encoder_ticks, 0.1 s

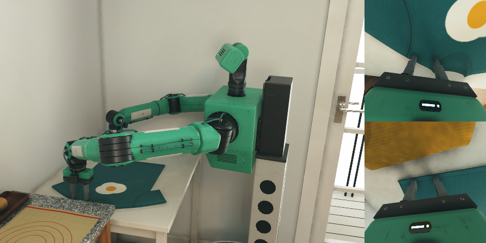R joints 78 15 -85 78 -102 89 -34, 646 -17 803, 0 0 -100, -99 -12 0, 46. L joints 100 55 -118 95 94 -71 -45, 601 373 799, -1 1 -100, -99 -12 1, 46. Torso joints 540. Base. Camera -211 1498 1586, 30 -90 -32, -94 -33 3
2936,2224,1082,2939,889,3062,1658,46,3189,2676,706,3132,3119,1244,1533,46,540,0,0,2048

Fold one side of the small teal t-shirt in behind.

2934,2223,1081,2937,888,3060,1657,46,3188,2676,706,3131,3118,1246,1533,46,540,0,0,2048
